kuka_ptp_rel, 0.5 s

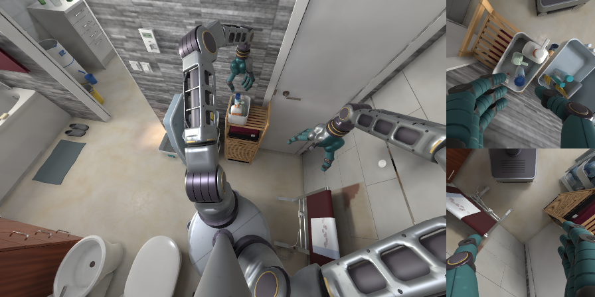R joints -14 47 16 96 -37 54 -37, 647 85 1118, 0 0 -100, 0 100 0, 202, tips 0 -119 232, 37 116 235, 0 116 235, -37 116 235. L joints 54 41 27 66 -37 68 -34, 630 757 1125, 0 1 -100, -98 19 0, 72, tips 0 51 232, 37 -48 234, 0 -49 235, -37 -48 234. Torso joints 241. Camera 14 57 1923, 25 37 -89, 83 -56 0

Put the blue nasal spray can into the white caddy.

R: PTP_REL {A1 0.01, A2 0.08, A3 0.00, A4 -0.13, A5 0.02, A6 0.08, A7 -0.05}
L: PTP_REL {A1 5.69, A2 -11.00, A3 4.15, A4 18.48, A5 0.68, A6 -6.00, A7 -12.35}
L: GRIP(72.0)
